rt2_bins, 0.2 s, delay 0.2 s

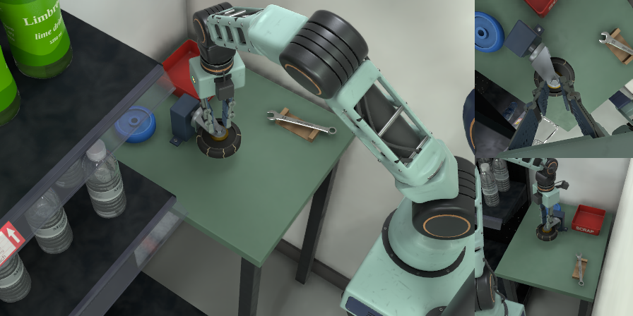R 513 -42 140, -1 -1 -100, -56 -83 1, 25. Camera 5 673 1287, 30 -47 -83, -83 -56 2

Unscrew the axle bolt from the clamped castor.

0 128 128 123 128 128 125 209
